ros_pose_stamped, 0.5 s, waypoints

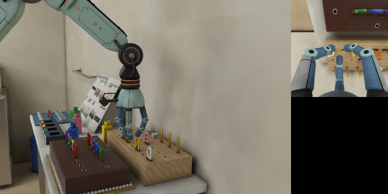R 504 -123 161, 3 1 -100, 49 87 2, 26, tips 0 -21 147, 18 10 146, -19 11 147. Base. Camera 175 -924 433, 42 89 -17, 91 -42 2
pose: {position: {x: 0.5041, y: -0.1233, z: 0.1607}, orientation: {x: 0.254, y: 0.967, z: 0.010, w: 0.011}}
gripper: {position: 0.0258}
thumb: {thumb_x: 0.0000, thumb_y: -0.0208, thumb_z: 0.1466}
index: {index_x: 0.0177, index_y: 0.0102, index_z: 0.1463}
middle: {middle_x: -0.0186, middle_y: 0.0109, middle_z: 0.1468}
base: {forward: 0.0000, left: 0.0000, turn_left: 0.000}

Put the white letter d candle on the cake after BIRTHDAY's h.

pose: {position: {x: 0.5487, y: -0.1540, z: 0.1449}, orientation: {x: 0.254, y: 0.967, z: 0.001, w: -0.002}}
gripper: {position: 0.0269}
thumb: {thumb_x: 0.0000, thumb_y: -0.0207, thumb_z: 0.1461}
index: {index_x: 0.0169, index_y: 0.0096, index_z: 0.1460}
middle: {middle_x: -0.0188, middle_y: 0.0109, middle_z: 0.1465}
base: {forward: 0.0000, left: -0.0001, turn_left: 0.000}
